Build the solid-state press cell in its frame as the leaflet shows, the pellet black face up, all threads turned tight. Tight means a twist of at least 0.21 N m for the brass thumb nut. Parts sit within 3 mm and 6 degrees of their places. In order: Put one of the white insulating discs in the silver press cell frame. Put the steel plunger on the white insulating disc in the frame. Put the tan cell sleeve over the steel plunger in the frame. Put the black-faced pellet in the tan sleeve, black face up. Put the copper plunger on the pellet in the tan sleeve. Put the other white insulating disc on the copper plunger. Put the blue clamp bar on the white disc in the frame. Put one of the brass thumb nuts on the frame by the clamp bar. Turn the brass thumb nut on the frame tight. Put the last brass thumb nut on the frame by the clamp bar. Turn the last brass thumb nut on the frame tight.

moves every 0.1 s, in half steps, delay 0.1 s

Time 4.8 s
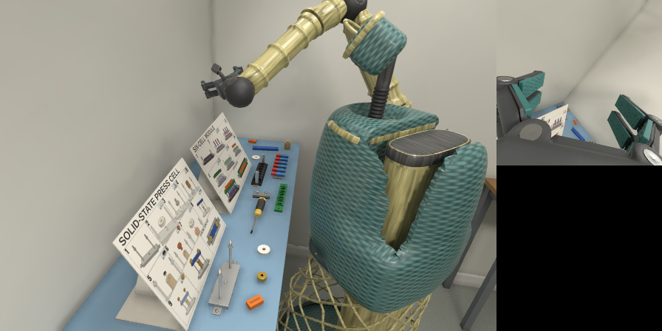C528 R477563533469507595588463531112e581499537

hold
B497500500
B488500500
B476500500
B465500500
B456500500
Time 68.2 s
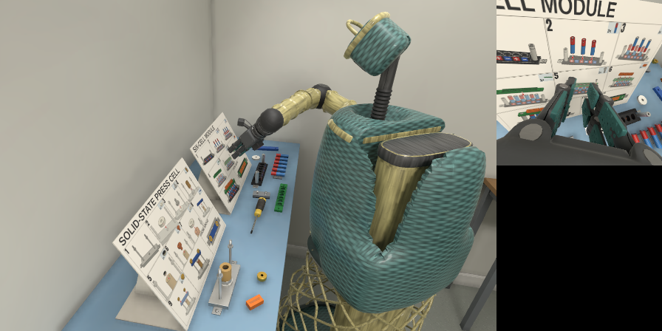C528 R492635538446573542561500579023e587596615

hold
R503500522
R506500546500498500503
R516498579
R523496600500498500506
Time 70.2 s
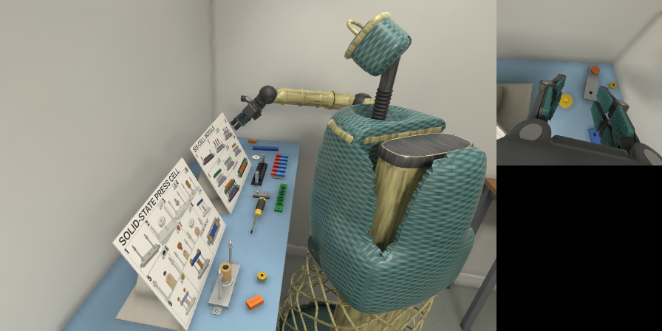C528 R490642634441575532548500588057e642610631

R426542586e434524492
R430542580502496500500e430526489
R436540569502496500503e436524488
R452536550
R468528534
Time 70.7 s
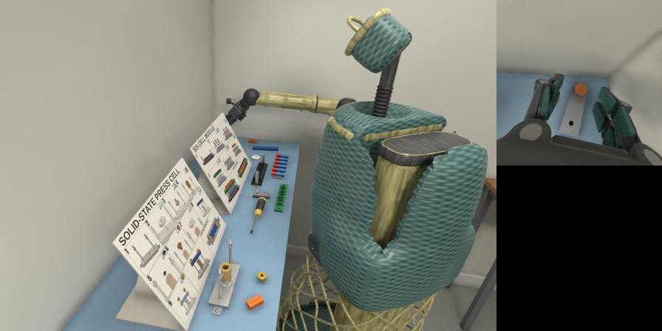C528 R471653658441575528543500590064e625616629

R482512520
R491510505
hold
R498502498
hold
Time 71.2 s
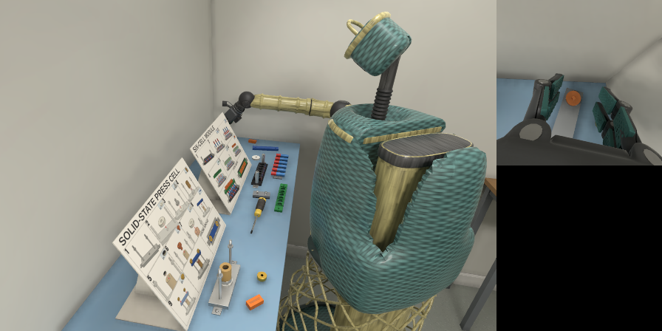C528 R467658664440575529543500590064e619619628

R500500498
R498502500500500500494
R488514504
R478530505500500502486
R476544505
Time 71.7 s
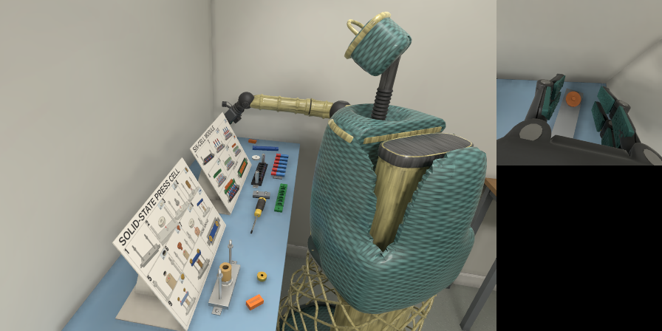C528 R466659664440575529543500590058e618619627

R482548504
R492538501
R498524500500500500500
R498512500
R498508500
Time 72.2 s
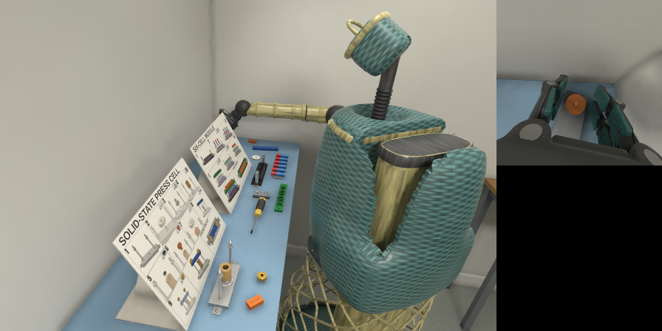C528 R462670665440574529543500590050e615624626

R500504498
hold
hold
hold
R500500500500500500480
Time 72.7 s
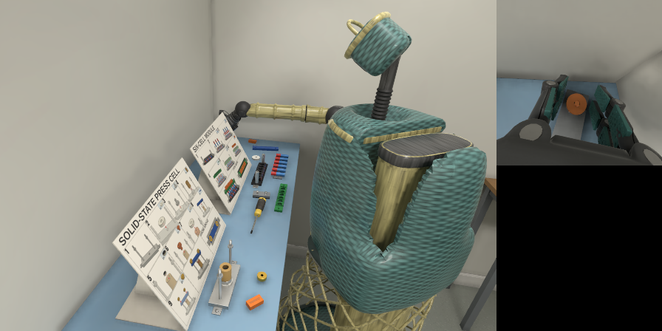C528 R462671665440574529543500590050e614625626

hold
hold
hold
R500496498
R501476496500500500493
R507450491e509478505
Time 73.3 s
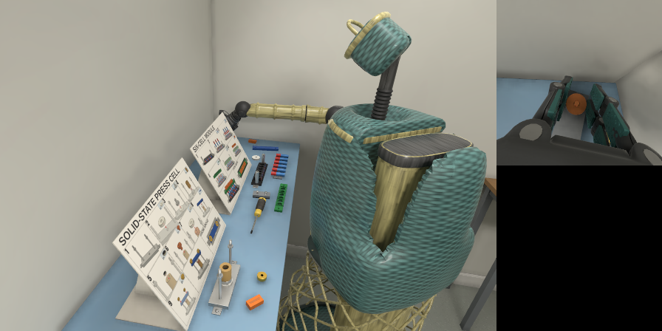C528 R462671665440575529543500590035e614625626

R519420475e523466509
R533402457e540452513
R543396444e546448512
R548400435
R549404427
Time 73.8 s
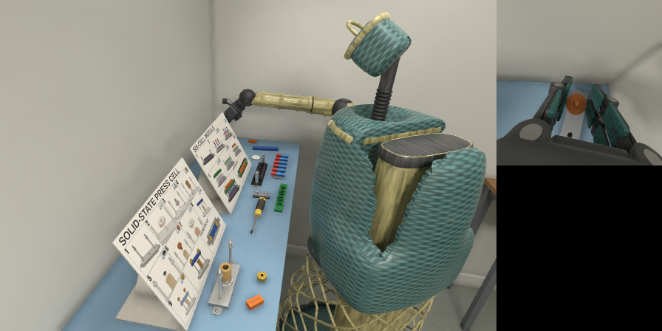C528 R468650656440574529543500590035e622615628

R551412423
R553412423
R554414420e543456503
R551414423e534458500
R546422432
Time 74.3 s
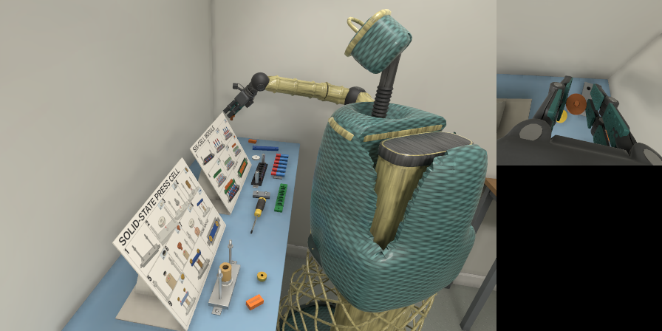C528 R483625636439574529544500590035e635601630

R534436449
R522456465
R510480483
hold
hold
